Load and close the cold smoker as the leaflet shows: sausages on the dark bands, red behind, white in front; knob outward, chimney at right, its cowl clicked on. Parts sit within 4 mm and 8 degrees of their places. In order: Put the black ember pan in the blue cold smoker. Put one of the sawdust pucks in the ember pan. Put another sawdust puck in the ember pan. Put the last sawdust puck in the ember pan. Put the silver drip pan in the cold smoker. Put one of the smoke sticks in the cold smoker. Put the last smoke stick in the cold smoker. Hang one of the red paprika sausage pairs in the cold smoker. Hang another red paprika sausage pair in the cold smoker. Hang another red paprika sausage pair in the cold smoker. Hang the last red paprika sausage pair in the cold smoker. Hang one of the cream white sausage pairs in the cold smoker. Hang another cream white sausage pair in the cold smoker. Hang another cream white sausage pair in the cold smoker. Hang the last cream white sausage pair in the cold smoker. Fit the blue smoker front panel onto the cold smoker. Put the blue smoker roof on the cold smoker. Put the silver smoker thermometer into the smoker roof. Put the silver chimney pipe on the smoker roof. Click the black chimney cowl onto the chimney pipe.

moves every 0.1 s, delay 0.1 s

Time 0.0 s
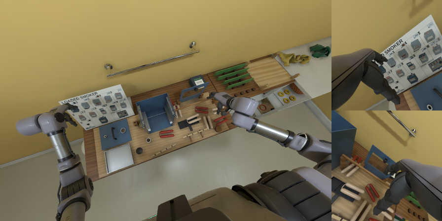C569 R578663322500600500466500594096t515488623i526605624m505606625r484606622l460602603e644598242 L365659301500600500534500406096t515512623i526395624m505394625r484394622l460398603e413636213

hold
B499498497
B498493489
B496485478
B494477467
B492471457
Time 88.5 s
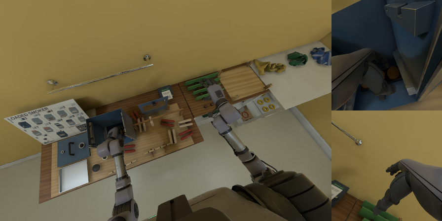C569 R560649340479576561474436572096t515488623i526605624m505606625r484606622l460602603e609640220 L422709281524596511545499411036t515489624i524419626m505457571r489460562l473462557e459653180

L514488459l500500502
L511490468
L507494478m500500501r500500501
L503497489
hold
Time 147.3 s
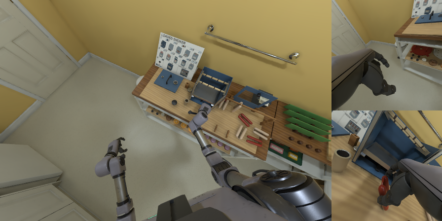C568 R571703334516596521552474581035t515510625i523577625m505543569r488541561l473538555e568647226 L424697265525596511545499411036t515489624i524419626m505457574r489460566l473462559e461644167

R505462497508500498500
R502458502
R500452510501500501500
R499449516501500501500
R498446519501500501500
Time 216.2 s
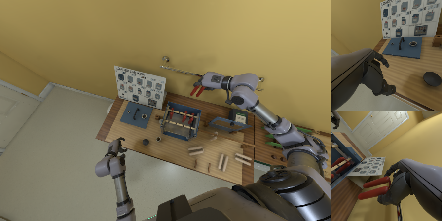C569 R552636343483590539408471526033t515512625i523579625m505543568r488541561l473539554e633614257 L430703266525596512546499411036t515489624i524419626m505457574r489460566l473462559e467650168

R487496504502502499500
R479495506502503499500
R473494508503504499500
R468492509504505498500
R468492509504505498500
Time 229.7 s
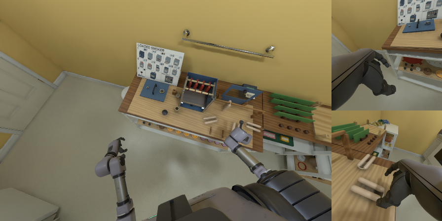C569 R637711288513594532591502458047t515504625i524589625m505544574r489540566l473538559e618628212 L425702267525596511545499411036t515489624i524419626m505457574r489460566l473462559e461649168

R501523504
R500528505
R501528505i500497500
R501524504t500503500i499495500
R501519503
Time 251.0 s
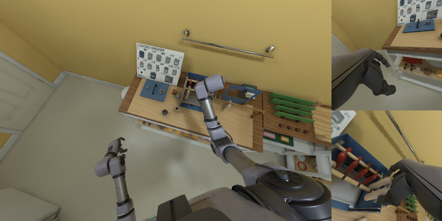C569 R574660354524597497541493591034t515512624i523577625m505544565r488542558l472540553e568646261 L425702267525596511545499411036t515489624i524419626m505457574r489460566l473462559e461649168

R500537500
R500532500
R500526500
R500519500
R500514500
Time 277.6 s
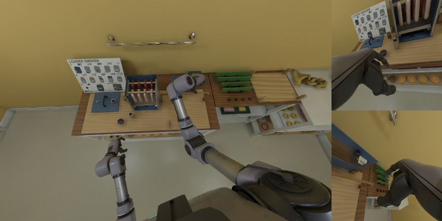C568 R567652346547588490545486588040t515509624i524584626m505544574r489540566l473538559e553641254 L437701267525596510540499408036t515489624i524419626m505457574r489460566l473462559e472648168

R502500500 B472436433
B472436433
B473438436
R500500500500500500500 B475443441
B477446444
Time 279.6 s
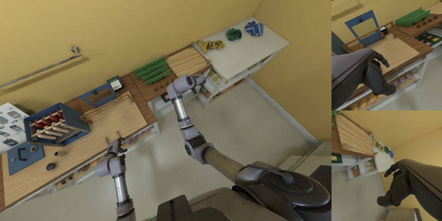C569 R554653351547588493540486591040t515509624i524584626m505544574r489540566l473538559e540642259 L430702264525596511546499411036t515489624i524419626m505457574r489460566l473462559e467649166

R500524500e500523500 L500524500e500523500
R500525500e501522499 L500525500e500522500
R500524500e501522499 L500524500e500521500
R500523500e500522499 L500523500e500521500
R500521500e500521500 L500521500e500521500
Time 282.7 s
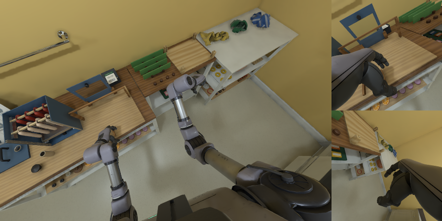C569 R552653350547588493540486590040t515509624i524584626m505544574r489540566l473538559e536643258 L414682283518598510547501412059t515489624i524416626m505414625r489460566l473462559e453653187

L474460543499498504500t500496500i500505500m500510500
L474463543499498504500t500497500i500505500m500505500
L473463544499499504500t500502500i500501500m500501500
L472465545499499504500t500493499i500505499m500503499r500500499
L473468545499499504500t500499500i500501500m500501500r500499500
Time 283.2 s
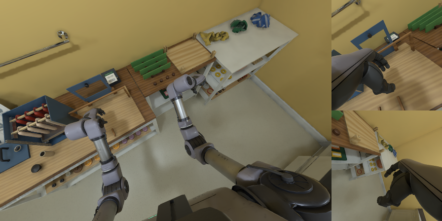C569 R552653350547588493540485590040t515509624i524584626m505544574r489540566l473538559e536643258 L400662307511599508549502413045t515483624i523424625m505423625r489460566l473462559e441647216

L473469546499499505500t500499500i500501500r500499500
L472469547499498505500t500501500i500499500r500500501
L471470548499498504500
L472471547499499504500m500501500
L472472546500499505500
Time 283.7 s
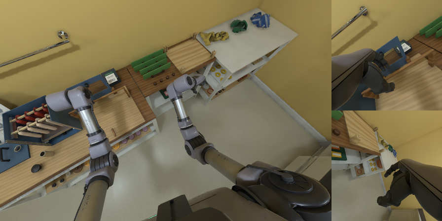C569 R552653350547588493540485590040t515509624i524584626m505544574r489540566l473538559e536643258 L384646332504600506551503414043t515482624i523425625m505424625r489460567l473462559e432629243

L473473545500499505500
L476476541500499504500
L480480534500499504500
L486486525500499503500
L492492516500499502500
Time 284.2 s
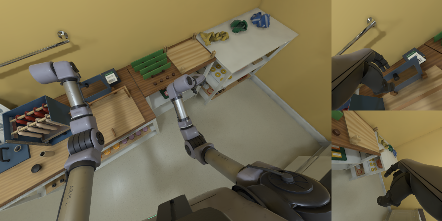C569 R552653350547588493540485590040t515509624i524584626m505544574r489540566l473538559e536643258 L372633351498600504552505415042t515482624i523424625m505425625r489460567l473462559e426603261

L496497507
L499500502501500501500
hold
hold
hold
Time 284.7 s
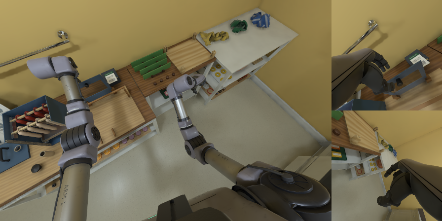C569 R552653350547588493541486590040t515509624i524584626m505544574r489540566l473538559e536643258 L371633353497600505552506415042t515482624i523424625m505425625r489460567l473462559e426600262

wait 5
L499500500
hold
hold
hold
L500513500
L500526500
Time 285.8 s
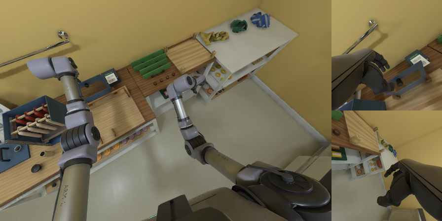C569 R552653350547588493541486590040t515509624i524584626m505544574r489540566l473538559e536643258 L371633353497600505552506415042t515482624i523424625m505425625r489460567l473462559e426600262

L500534500
L500531501t500499500i500501500m500501500
L499528501t500496500i500504500m500504500
L499522501
L499513500t500500501i500499500m500500501
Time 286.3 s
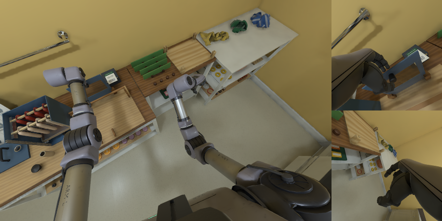C569 R552653350547588493541486590040t515509624i524584626m505544574r489540566l473538559e536643258 L371649353497600505552506415038t515480624i523427625m505427625r489460567l473462559e426602261

L500504500t501492499i500503500m500503499r500500498l500500499
Lt500499500i500501500m500501500r500500499l500500501
Lt500497499m500502499l500500501
Lt500501500i500501500m500501500r500500501
Lt500497500i500504500m500504500
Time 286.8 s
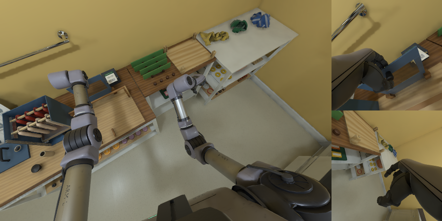C569 R552653350547588493541486590040t515509624i524584626m505544574r489540566l473538559e536643258 L371651354497600505552506415031t515476624i523429625m505430625r489460566l473462560e426603261

hold
Li500504500m500504500
Lt500497500i500504500m500499500
Li500504500
Lt500496499i500502499m500503499l500500499
L500500500t501483495i499509497m500510497r500500497l500500498
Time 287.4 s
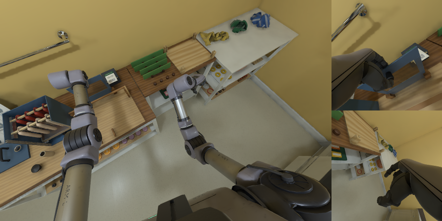C569 R552653350547588493541486590040t515509624i524584626m505544574r489540566l473538559e536643258 L371651354497600505552506415025t515473624i522434626m505432625r489460566l473462560e426603261

Lt503470489i499515495m500516494l500500497
Lt504467486i499517494m500516493r500500497
Lt504467486i499518494m500516493r500500497l500500498
Lm500517493r500500497l500500498
L500498500r500500497l500500498
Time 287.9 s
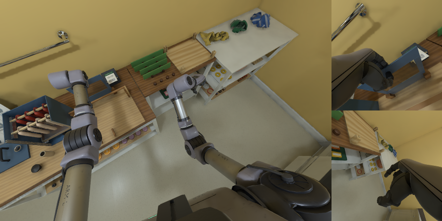C569 R552653350547588493541486590040t515509624i524584626m505544574r489540566l473538559e536643258 L371651354497600505552506415021t515471624i522435625m505435625r489460561l473462556e426603261

L500492500r500499497l500500498
L499484501
L499475501r500499497l500499498
L499468501
L500465500
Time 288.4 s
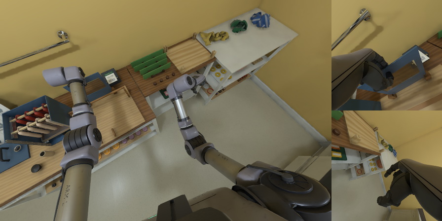C569 R552653350547588493541486590040t515509624i524584626m505544574r489540566l473538559e536643258 L371644353497600505552506415021t515471624i522435625m505435625r488459557l473462553e426603261

L500460500r500499499l500499498
L503455496
L506451490
L510447485
L512443481500500499500
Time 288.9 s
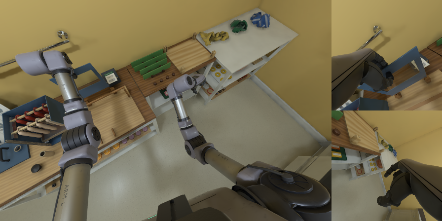C569 R552653349547588493541486590040t515509624i524584626m505544574r489540566l473538559e536643258 L373619349497600505552506415021t515471624i522435625m505435625r488458556l472460551e426601262

L511441478
L508440475
L502445471499500499500
L495448466499500498500
L486457463
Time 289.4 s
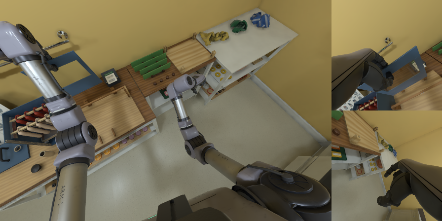C569 R552653350547588493541486590040t515509624i524584626m505544574r489540566l473538559e536643258 L376592337498600506553506415021t515471624i522435625m505435625r488458556l472460551e424598263

L479467462
L473476461500500499500
L469484462
L466491463500500499500
L465495464
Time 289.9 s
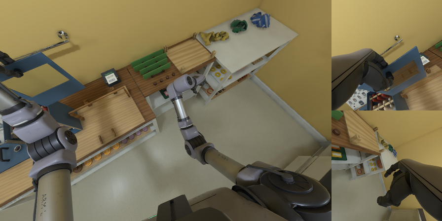C569 R552653350547588493541486590040t515509624i524584626m505544574r489540566l473538559e536643258 L364579317499600506552505415021t515471624i522435625m505435625r488458556l472460551e410594256

L463497464
L463498465500500499500
L464498466
L463499464
L463499464
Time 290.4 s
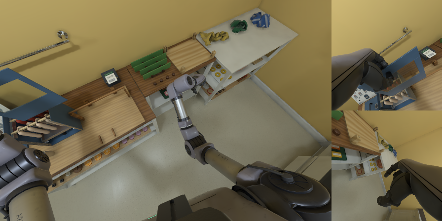C569 R552653350547588493541486590040t515509624i524584626m505544574r489540566l473538559e536643258 L342578296501600505552504415021t515471624i522435625m505435625r488458556l472460551e389593235

L464498465
L465498467500500499500
L467498468
L474499475
L482502483
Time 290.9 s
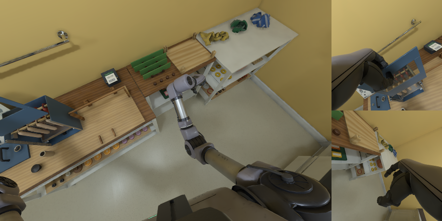C569 R552653349547588493541486590040t515509624i524584626m505544574r489540566l473538559e536643258 L325578279502600505552503415021t515471624i522435625m505435625r488458556l472460551e379588219

L488506489
L492509492
L495511496t505467486r500499500l500499500
L498510498
L499505499501500500500
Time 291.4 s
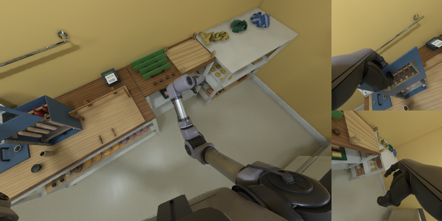C569 R552653350547588493541486590040t515509624i524584626m505544574r489540566l473538559e536643258 L321584275502600505552503415021t515471624i522435625m505435625r488457556l472460551e377590212

hold
hold
hold
hold
hold
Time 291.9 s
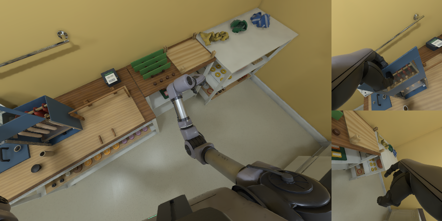C569 R552653350547588493541486590040t515509624i524584626m505544574r489540566l473538559e536643258 L321584275502600505552503415021t515471624i522435625m505435625r488457556l472460551e376591211

hold
hold
hold
L499502500501500500500
L498506500501501499500
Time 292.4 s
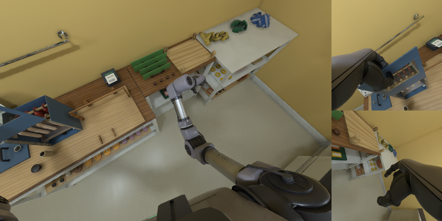C569 R552653350547588493541486590040t515509624i524584626m505544574r489540566l473538559e536643258 L321585275502600506552504415021t515471624i522435625m505435625r488457556l472460551e376591210

L498507500501501499500
L499505500
L499505500501500500500
L499505500
L498503499
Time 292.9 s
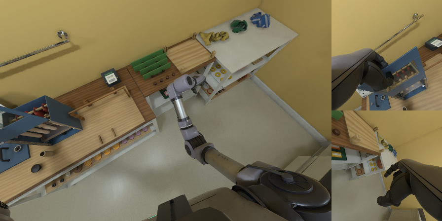C569 R552653350547588493541486590040t515509624i524584626m505544574r489540566l473538559e536643258 L320589275503600507552504414021t515471624i522435625m505435625r488457556l472460551e376592207

L496502498
L494501497
L494501496
L497501498
L500503500500500501500
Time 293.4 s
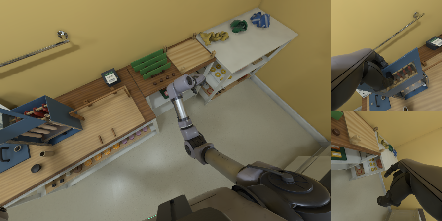C569 R552653350547588493541486590040t515509624i524584626m505544574r489540566l473538559e536643258 L318590273503600507552504414021t515471624i522435625m505435625r488457556l472460551e376592206

L502503502499500502500
L503503502
L503504502499500501500
L502505501
L502506501
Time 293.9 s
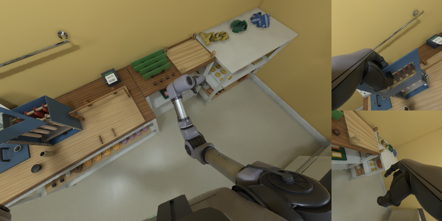C569 R552653350547588493541486590040t515509624i524584626m505544574r489540566l473538559e536643258 L320592275500600505551504414021t516471624i522435625m505435624r488457556l472460551e376594205

L501506500500500500500
L500506499
hold
hold
hold
L499499498
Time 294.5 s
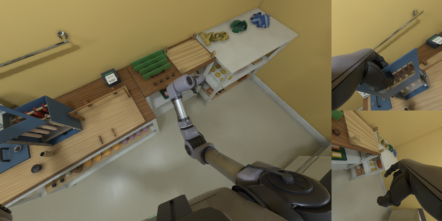C569 R552653350547588493541486590040t515509624i524584626m505544574r489540566l473538559e536643258 L320593275500600506551505414021t517471624i522435625m505436624r488457556l472460551e376595204

L499494498
L499489500
L500485501
L500485501
L500487500t502467486
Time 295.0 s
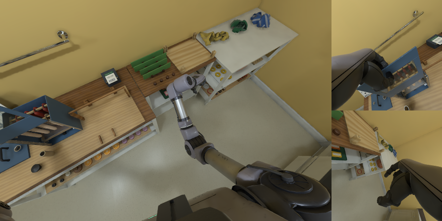C569 R552653350547588493541486590040t515509624i524584626m505544574r489540566l473538559e536643258 L320588275500600505551504414021t516471624i522435625m505435625r488457556l472460551e376592208

L499491500
L499494500
L500498500
hold
hold
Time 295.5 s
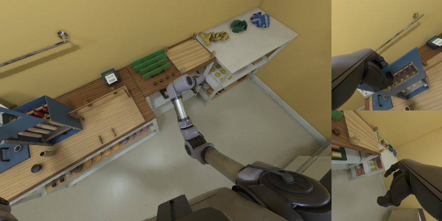C569 R552653350547588493541486590040t515509624i524584626m505544574r489540566l473538559e536643258 L320586275500600505551504414021t515471624i522435625m505435625r488457556l472460551e376591209

hold
hold
hold
L500500500500499499500
L500503501501499498500
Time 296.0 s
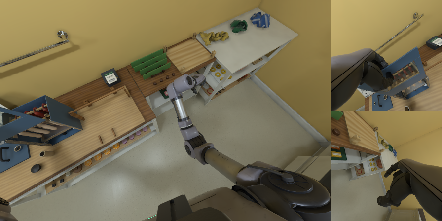C569 R552653350547588493541486590040t515509624i524584626m505544574r489540566l473538559e536643258 L320586275500600505551504414021t515471624i522435625m505435625r488457556l472460551e376591209

L500505501501499499500
L500505500501499500500
L499504500
L498503499
L495502497
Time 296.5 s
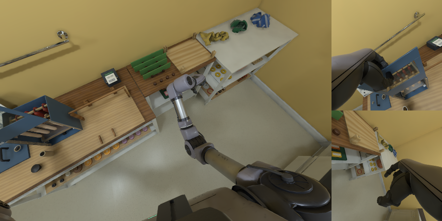C569 R552653350547588493541486590040t515509624i524584626m505544574r489540566l473538559e536643258 L320589275502600506553504415021t514471624i522435625m505435625r488457556l472460551e376593207

L494501496t505467486
L495500498
L498501499499500501500
L501502501499500502500
L503502502499500502500
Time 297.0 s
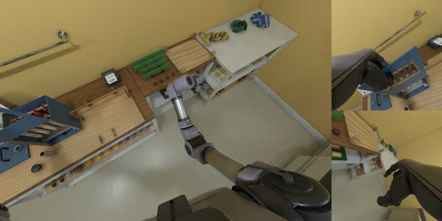C569 R552653350547588493541486590040t515509624i524584626m505544574r489540566l473538559e536643258 L319591274501600505553504415021t515471624i522435625m505435625r488457556l472460551e376593206

L503503502499500502500
L502503502
L502504501
L502503501500500501500
hold
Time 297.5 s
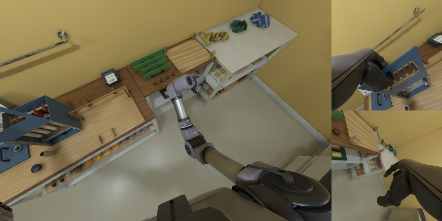C569 R552653350547588493541486590040t515509624i524584626m505544574r489540566l473538559e536643258 L320593275499600504552504415021t515471624i522435625m505435625r488457556l472460551e376595204

hold
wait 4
L499498500
hold
hold
L501505501499500501500
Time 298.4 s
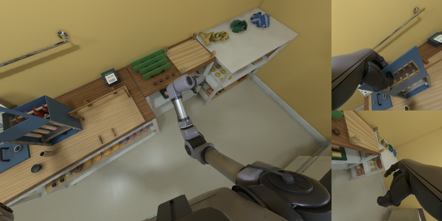C569 R552653350547588493541486590040t515509624i524584626m505544574r489540566l473538559e536643258 L320594275498600504552504415021t515471624i522435625m505435625r488457556l472460551e377595204

L502513502
L503517502499500501500
L502517501499501502500
L501523501
L500531501
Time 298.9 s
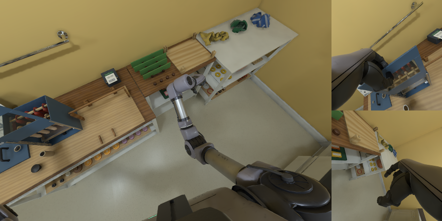C569 R552653350547588493541486590040t515509624i524584626m505544574r489540566l473538559e536643258 L321602275496600502552504414021t515471624i522435625m505435625r488457556l472460551e377599201

L500536500
L500538500
L500540500
L499541500
L499541500
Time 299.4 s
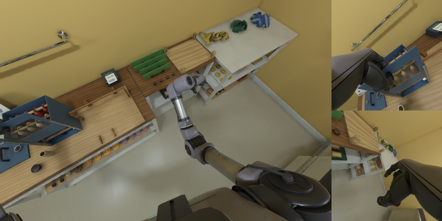C569 R552653350547588493541486590040t515509624i524584626m505544574r489540566l473538559e536643258 L321625276497600502551504414021t515471624i522435625m505435625r488457556l472460551e380607192

L499540500
L499538500
L499533499
L499525499
L499516500
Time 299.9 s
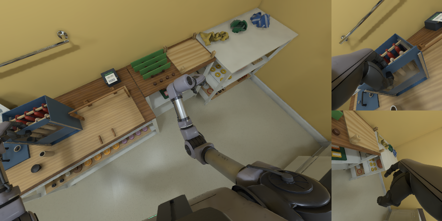C569 R552653350547588493541486590040t515509624i524584626m505544574r489540566l473538559e536643258 L321645275497600502551504414021t515471624i522435625m505435625r488457556l472460551e384614191

L499510500
L499508500t505468486m500518491
L499505499
hold
hold
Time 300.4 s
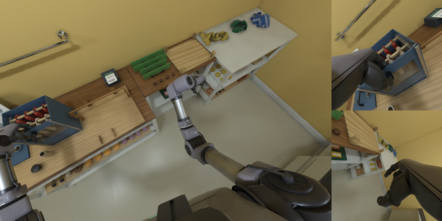C569 R552653350547588493541486590040t515509624i524584626m505544574r489540566l473538559e536643258 L321649275496600503551504414021t516471624i522435625m505435625r488457556l472460551e386616191

L499500500t503475491i499513496m500513494
Lt501491498i500505499m500505498
Lt500501500i500499500m500499500
hold
Li500499500m500499500
Lt500500499i500499500m500499500
Lt500502500i500497500m500497500
Lt499507500i501494500m500494500r500501503l500501502
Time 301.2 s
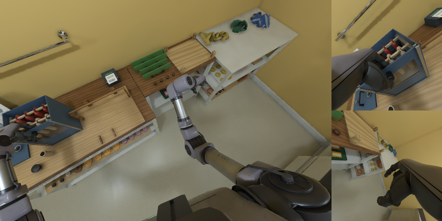C569 R552653350547588493541486590040t515509624i524584626m505544574r489540566l473538559e536643258 L321649275496600503552504414027t516474624i522432625m505432625r488457556l472460551e386616191

Lm500495500r500503506l501502505
Lt499504500r500503507l501502506
L500498500r500502506l500501505
L500488500t500499500r500500504l500501503
L500476500
